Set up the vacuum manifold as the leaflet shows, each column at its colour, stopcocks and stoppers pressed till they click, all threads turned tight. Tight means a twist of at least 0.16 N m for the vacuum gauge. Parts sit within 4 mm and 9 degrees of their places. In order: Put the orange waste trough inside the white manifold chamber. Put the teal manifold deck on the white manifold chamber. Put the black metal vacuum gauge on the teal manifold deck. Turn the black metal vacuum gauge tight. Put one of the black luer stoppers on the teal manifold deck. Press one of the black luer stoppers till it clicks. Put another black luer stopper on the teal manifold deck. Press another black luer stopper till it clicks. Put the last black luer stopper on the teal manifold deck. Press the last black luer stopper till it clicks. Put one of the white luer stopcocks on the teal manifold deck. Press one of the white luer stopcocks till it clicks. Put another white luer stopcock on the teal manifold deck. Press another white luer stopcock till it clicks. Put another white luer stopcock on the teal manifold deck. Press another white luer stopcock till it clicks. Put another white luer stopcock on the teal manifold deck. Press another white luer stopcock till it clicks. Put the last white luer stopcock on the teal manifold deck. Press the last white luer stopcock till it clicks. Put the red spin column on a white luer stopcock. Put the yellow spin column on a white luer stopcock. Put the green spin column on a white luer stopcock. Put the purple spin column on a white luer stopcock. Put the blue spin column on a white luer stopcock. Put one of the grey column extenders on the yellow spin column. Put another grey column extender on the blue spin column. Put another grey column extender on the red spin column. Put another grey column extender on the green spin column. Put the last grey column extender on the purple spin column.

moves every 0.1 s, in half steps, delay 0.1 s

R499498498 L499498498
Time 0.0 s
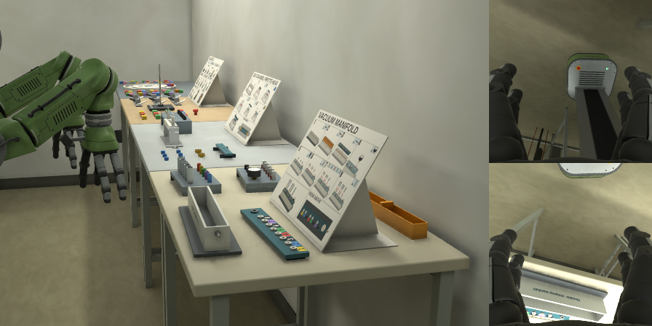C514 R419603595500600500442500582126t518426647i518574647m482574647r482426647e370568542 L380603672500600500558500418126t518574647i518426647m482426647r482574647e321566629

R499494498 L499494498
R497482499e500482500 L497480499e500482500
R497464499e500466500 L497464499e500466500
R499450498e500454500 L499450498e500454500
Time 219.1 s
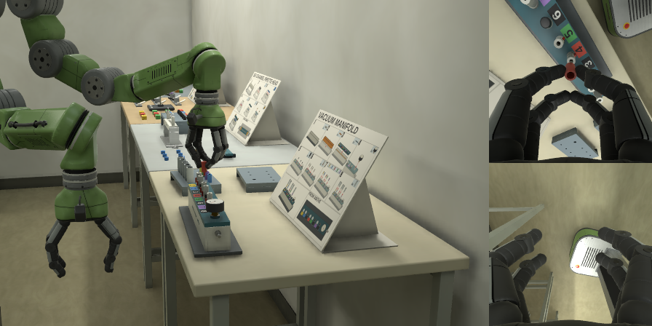C514 R429617515500600500403500474068t518458646i518542646m482542646r482458647e373555569 L478596634500600500409500542009t519512647i518487646m482494645r482506645e408552662

hold
hold
L497508502
L496518500
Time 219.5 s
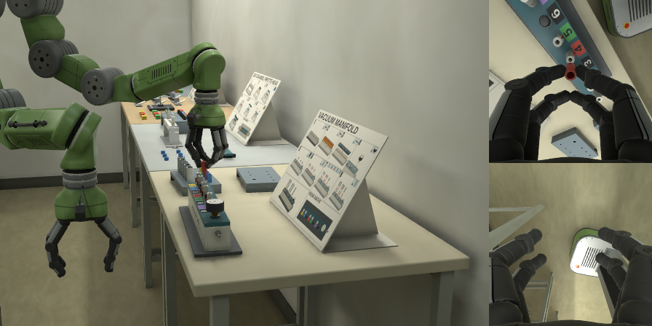C514 R429617515500600500403500474068t518458646i518542646m482542646r482458647e373555569 L478596635500600500409500542009t519512647i518487646m482494645r482506645e408552662

L497518502
L497514502
L498512504
L498510501
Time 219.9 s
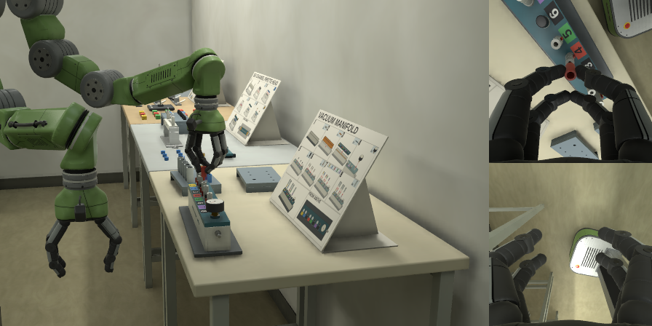C514 R429617515500600500403500474068t518458646i518542646m482542646r482458647e373555569 L477600635500600500409500542009t519512647i518487646m482494645r482506645e407553662

L498512501
L497512502
hold
L497502502
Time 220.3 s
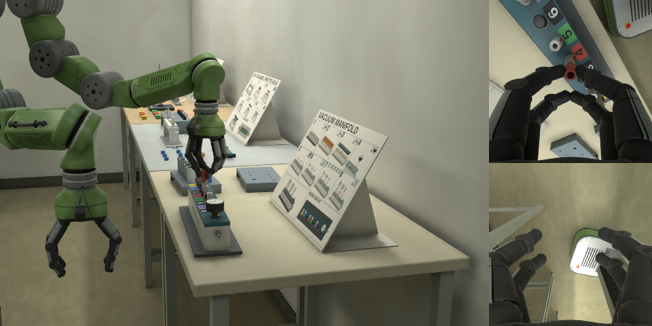C514 R429617515500600500403500474068t518458646i518542646m482542646r482458647e373555569 L477603635500600500409500542009t519512647i518487646m482494645r482506645e407555662

Lt500493497i500509497
hold
L499498503t500494498i500507498m500503499r500497499
Lt500498499i500503499m500501499r500499499
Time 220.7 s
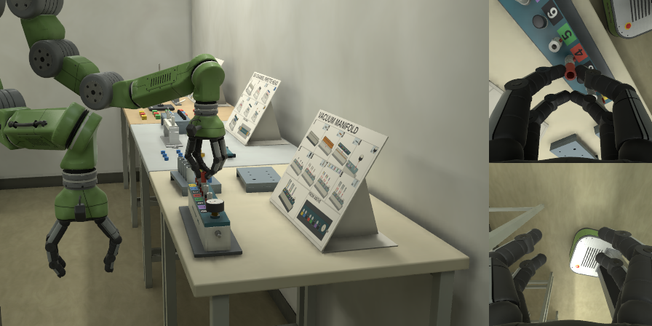C514 R429617515500600500403500474068t518458646i518542646m482542646r482458647e373555569 L477603635500600500409500542009t519512647i518487647m482494645r482506645e406555662

Lt500501500i500500499m500499500r500501500
Lt500502500i500499500
Lt500502500i500498500m500498500r500502500
Lt500502500i500498500m500497500r500503500
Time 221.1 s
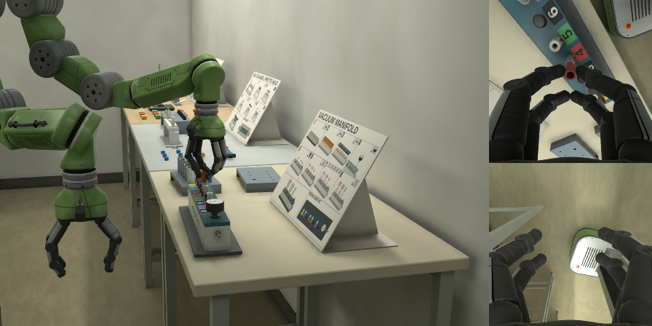C514 R429617515500600500403500474068t518458646i518542646m482542646r482458647e373555569 L477603635500600500409500542012t519513647i518486647m482492645r482508645e407555662

Lt500505500i500495500m500492501r500508501
Lt500505500i500495500m500491501r500509501
Li500497500m500492501r500508501
Lm500495501r500505501
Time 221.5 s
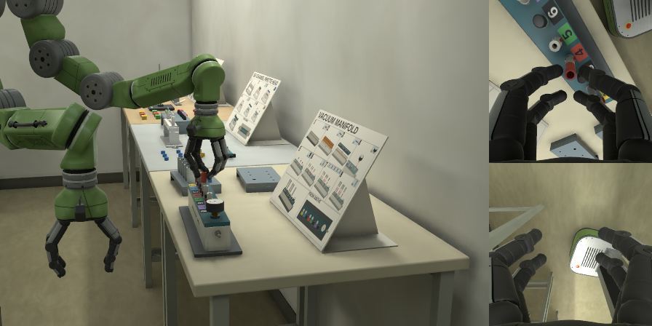C514 R429617515500600500403500474068t518458646i518542646m482542646r482458647e373555569 L477603635500600500409500542020t519518647i518482647m482486646r482514646e407555662

L497498502m500497501r500503501
L497492502
L498482501
L498472501m500499500r500501500
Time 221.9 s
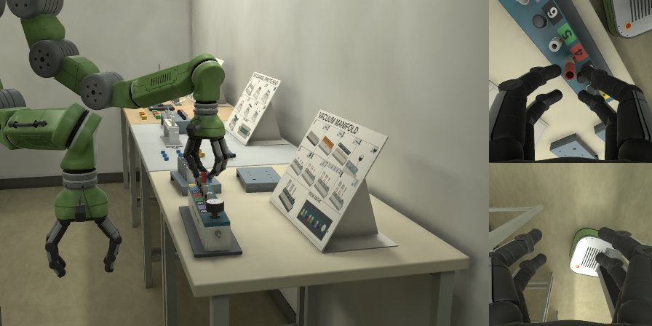C514 R429617515500600500403500474068t518458646i518542646m482542646r482458647e373555569 L477603635500600500409500542023t519519647i518481647m482481647r482519647e407555662

L497466507
L495464526
L495466550
L493486579
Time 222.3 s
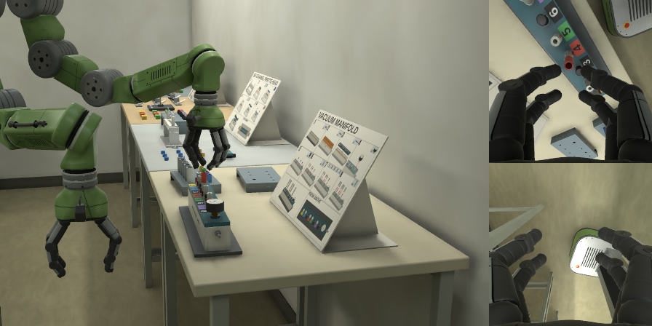C514 R429617515500600500403500474068t518458646i518542646m482542646r482458647e373555569 L477596637500600500409500542023t519519647i518481647m482481647r482519647e407552663

L491506598500502500500
L490516608
L488518609500502500500
L488518609
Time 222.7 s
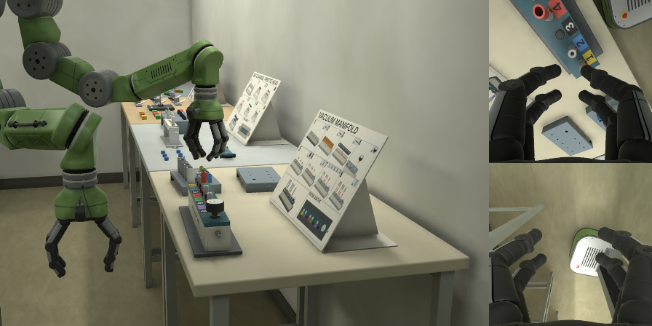C514 R429617515500600500403500474068t518458646i518542646m482542646r482458647e373555569 L475596656500600499410500543023t519519647i518481647m482481647r482519647e403555672

L489518607503502501500
L491518606
L490520608500502500500
L490520608500502500500
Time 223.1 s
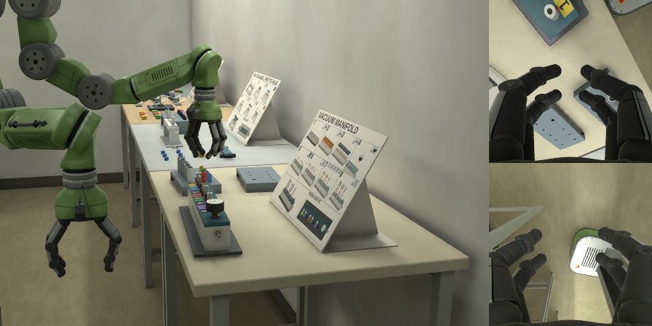C514 R429617515500600500403500474068t518458646i518542646m482542646r482458647e373555569 L473600679500600500410500544023t519519647i518481647m482481647r482519647e399557680

L489518607
L490518608502502499500e499498533
L490518608502504499500e500496535
L487518608e504496537
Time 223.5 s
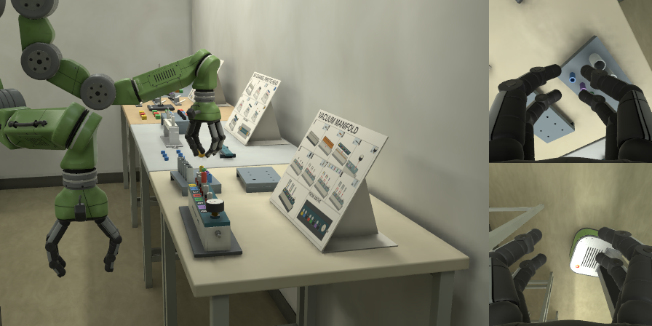C514 R429617516500600500403500474068t518458646i518542646m482542646r482458647e373555569 L471605702500600499411500546023t519519647i518481647m482481647r482519647e397558689

L489518607
L490518604502502499500
L490522597
L493530574
